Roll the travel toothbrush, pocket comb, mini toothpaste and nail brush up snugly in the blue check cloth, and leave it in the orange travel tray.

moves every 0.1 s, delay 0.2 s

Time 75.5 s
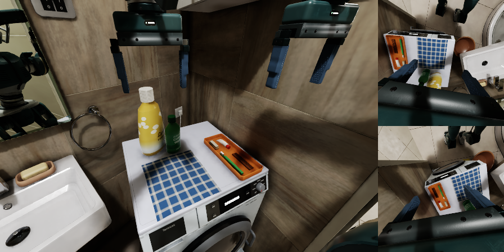C531 R554523328500600500405500470110e606501285 L481525330500600499405500469110e447486265

L484536484499475498500e465492489
L480544480499470497485e463494487
L478551478499466497500e460498487
L478552477499464497483e461503491
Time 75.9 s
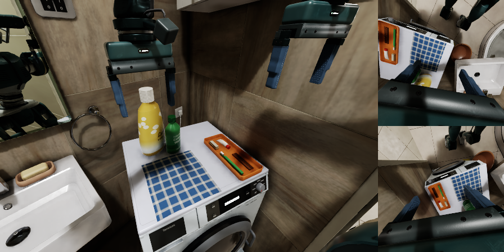C531 R554523328500600500405500470110e606501285 L476538324503600499418501443090e437484262

L478553476498464497500e465505491
L478554476498464496483e465509493
L477554476499463496500e466512495
L477553476499463497483e465517498
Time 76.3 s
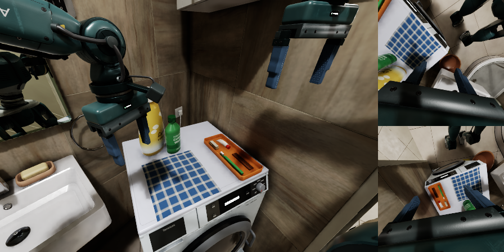C531 R554523328500600500405500470110e606501285 L466561314507600500458503409064e421484257

L478553477498464497500e465523501
L479550479498466497487e467525502
L481544481499469497500e470525501
L485534485499476498496e476522501
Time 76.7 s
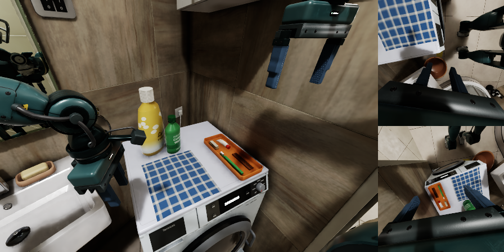C530 R554523328500600500405500470110e606501285 L457584304511599503511502401038e406491256

L490523490499483499500e483518501
L494513494500490500500e490512500
L498505498500496500500
hold
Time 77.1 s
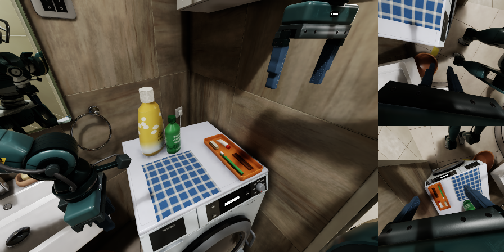C531 R554523328500600500405500470110e606501285 L451597298513599506541500409030e395501256

hold
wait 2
R499500502500501500500
R498501504501503500500
R497503507501505499500e498502506
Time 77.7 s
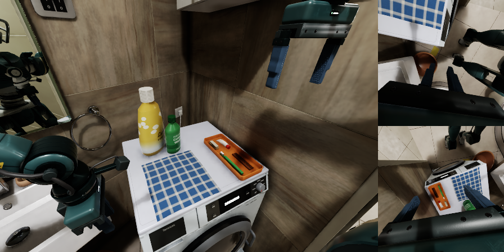C531 R554523328500600500405500470110e606501285 L451598298512599506543500410030e394502256

R496504509502507499500e497504509
R495504512502509499500e496504510
R493505514503511500500e494505512
R491506517503512500500e493506514
